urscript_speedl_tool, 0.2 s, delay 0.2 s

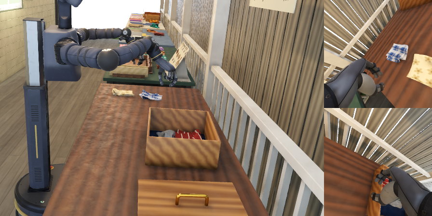R 58 452 1672, -1 100 0, 98 1 -19, 32, tips 15 24 125, 24 71 125, 6 71 125, -10 40 66, -21 39 60. L -140 500 2340, -1 100 0, -91 -1 41, 21, tips 16 -29 124, 23 -65 125, 7 -65 125, -10 -40 66, -21 -39 60. Base. Camera 686, 3 33 94, 100 -8 0

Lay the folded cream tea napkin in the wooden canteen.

speedl(in_tool([0.138, -0.086, 0.002, 0.00, -0.03, -0.67]), a=5) # right
rq_move(170) # right
set_thumb([0.000, 0.000, 0.000]) # right
set_index([0.000, 0.000, 0.000]) # right
set_middle([0.000, 0.000, 0.000]) # right
set_ring([0.000, 0.000, 0.000]) # right
set_little([0.000, 0.000, 0.000]) # right
speedl(in_tool([0.000, 0.000, 0.000, 0.00, 0.00, 0.00]), a=5) # left
rq_move(199) # left
set_thumb([0.000, 0.000, 0.000]) # left
set_index([0.000, 0.000, 0.000]) # left
set_middle([0.000, 0.000, 0.000]) # left
set_ring([0.000, 0.000, 0.000]) # left
set_little([0.000, 0.000, 0.000]) # left
set_base([0.000, 0.000, 0.00])
